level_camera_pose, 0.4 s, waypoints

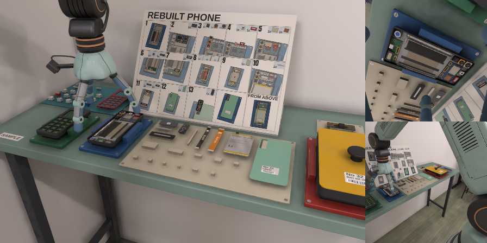R -201 323 653, 0 100 0, 42 0 91, 142, tips 0 -82 146, 70 41 146, -71 41 147. Camera 397, -1 48 88, 100 2 0
R450581413500600500542500591142t500500500i500500500m500500500

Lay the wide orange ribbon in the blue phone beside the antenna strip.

R459581413496600503534498594120t500515500i487492500m512493500
